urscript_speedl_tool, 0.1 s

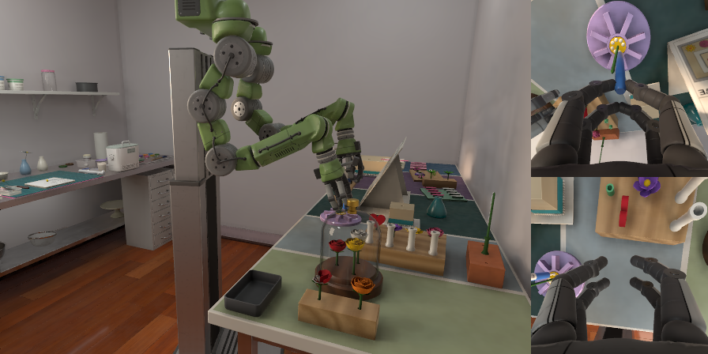R 247 323 1050, 37 93 -5, -32 8 -94, 31, tips 18 -24 146, 18 23 147, -18 23 147, -18 -23 147. L 311 285 1216, 15 96 -22, 71 4 70, 8, tips 18 13 144, 18 -11 144, -18 -4 142, -18 4 142. Base. Camera 437, 0 22 98, 100 -1 0

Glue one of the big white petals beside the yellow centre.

speedl(in_tool([-0.002, 0.001, -0.002, 0.00, 0.00, 0.00]), a=5) # right
rq_move(191) # right
set_thumb([0.000, 0.000, 0.000]) # right
set_index([0.000, 0.000, 0.000]) # right
set_middle([0.000, 0.000, 0.000]) # right
set_ring([0.000, 0.000, 0.000]) # right
speedl(in_tool([-0.001, 0.012, -0.020, 0.05, -0.01, -0.01]), a=5) # left
rq_move(255) # left
set_thumb([0.000, 0.000, 0.000]) # left
set_index([0.000, 0.000, 0.000]) # left
set_middle([0.000, 0.000, 0.000]) # left
set_ring([0.000, 0.000, 0.000]) # left
set_base([0.000, 0.000, 0.00])
